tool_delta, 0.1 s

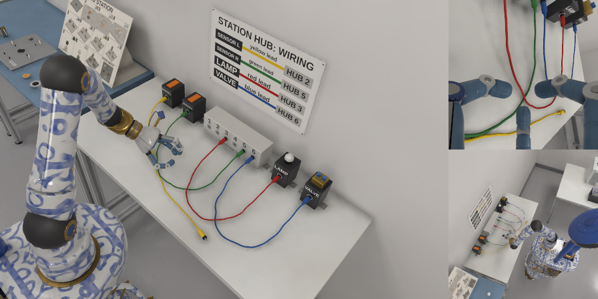R -100 890 785, 81 57 -13, 13 -40 -91, 30, tips 0 -23 132, 20 12 132, -20 12 133. Base. Camera 970, 4 73 68, 100 -6 0

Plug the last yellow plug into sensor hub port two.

R487549524488487511500t500500500i500500500m500500500 B500500500
